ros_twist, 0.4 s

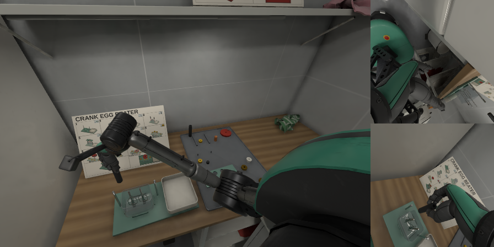R 453 -28 1104, -1 -1 -100, 96 29 -1, 10, tips 15 34 124, 24 58 125, 6 60 125, -10 43 56, -22 41 51. L 275 231 834, 37 -91 18, -12 15 98, 96, tips 15 12 123, 21 -106 124, 4 -106 125, -13 -107 122, -28 -104 102. Base. Head -34 36. Camera 75 -49 1502, 67 -45 -59, -56 -83 0

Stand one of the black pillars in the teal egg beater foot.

right_twist: {linear: {x: 0.029, y: 0.059, z: -0.088}, angular: {x: 0.00, y: -0.01, z: -0.26}}
right_gripper: {position: 0.000}
right_thumb: {thumb_x: 0.000, thumb_y: 0.000, thumb_z: 0.000}
right_index: {index_x: 0.000, index_y: 0.000, index_z: 0.000}
right_middle: {middle_x: 0.000, middle_y: 0.000, middle_z: 0.000}
right_ring: {ring_x: 0.000, ring_y: 0.000, ring_z: 0.000}
right_little: {little_x: 0.000, little_y: 0.000, little_z: 0.000}
left_twist: {linear: {x: 0.000, y: 0.000, z: 0.000}, angular: {x: 0.00, y: 0.00, z: 0.00}}
left_gripper: {position: 0.096}
left_thumb: {thumb_x: 0.000, thumb_y: 0.000, thumb_z: 0.000}
left_index: {index_x: 0.000, index_y: 0.000, index_z: 0.000}
left_middle: {middle_x: 0.000, middle_y: 0.000, middle_z: 0.000}
left_ring: {ring_x: 0.000, ring_y: 0.000, ring_z: 0.000}
left_little: {little_x: 0.000, little_y: 0.000, little_z: 0.000}
cmd_vel: {linear: {x: 0.000, y: 0.000}, angular: {z: 0.000}}
head: {pan: 0.00, tilt: 0.00}
